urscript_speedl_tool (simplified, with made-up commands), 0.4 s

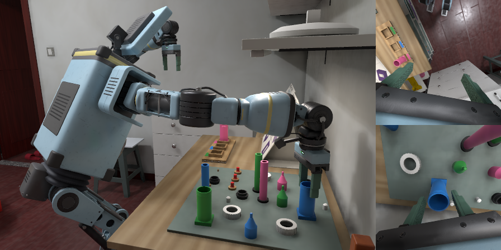R 329 377 745, 0 100 0, -6 0 100, 58. L -88 73 1559, 0 100 0, -60 0 80, 110. Base. Camera 476, -1 24 97, 100 3 0

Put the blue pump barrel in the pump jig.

right: speedl(in_tool([0.001, 0.000, 0.034, 0.00, 0.00, 0.00]), a=5)
right: rq_move(120)
left: speedl(in_tool([0.000, 0.000, 0.000, 0.00, 0.00, 0.00]), a=5)
left: rq_move(0)
set_base([0.000, 0.000, 0.000])
